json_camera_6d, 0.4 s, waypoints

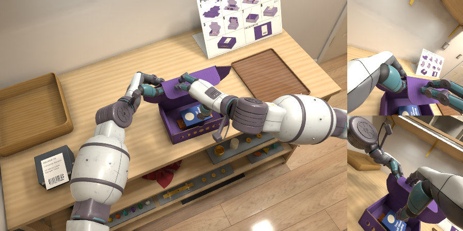R 58 -46 985, -28 17 95, -58 -81 -3, 102, tips 21 2 154, 30 124 154, 6 124 154. L -33 -105 1038, 81 -4 58, 40 76 -51, 0, tips 19 -47 153, 26 -63 153, 5 -67 155. Base. Camera 1808, -5 -54 -84
{"right": {"position": [0.058, -0.046, 0.985], "rotation": [-0.765, 0.557, -0.323, -0.581, -0.814, -0.027], "gripper": 0.102, "thumb": [0.021, 0.002, 0.154], "index": [0.030, 0.124, 0.154], "middle": [0.006, 0.124, 0.154]}, "left": {"position": [-0.033, -0.105, 1.038], "rotation": [0.418, -0.653, -0.631, 0.405, 0.756, -0.514], "gripper": 0.000, "thumb": [0.019, -0.047, 0.153], "index": [0.026, -0.063, 0.153], "middle": [0.005, -0.067, 0.155]}, "base": [0.000, 0.000, 0.000]}

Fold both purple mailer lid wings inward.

{"right": {"position": [0.058, -0.042, 0.994], "rotation": [-0.765, 0.556, -0.325, -0.585, -0.811, -0.010], "gripper": 0.079, "thumb": [0.022, 0.021, 0.154], "index": [0.030, 0.110, 0.156], "middle": [0.005, 0.114, 0.155]}, "left": {"position": [-0.034, -0.105, 1.038], "rotation": [0.415, -0.658, -0.628, 0.405, 0.752, -0.520], "gripper": 0.000, "thumb": [0.027, -0.079, 0.139], "index": [0.029, -0.047, 0.146], "middle": [0.007, -0.055, 0.149]}, "base": [0.000, 0.000, 0.000]}
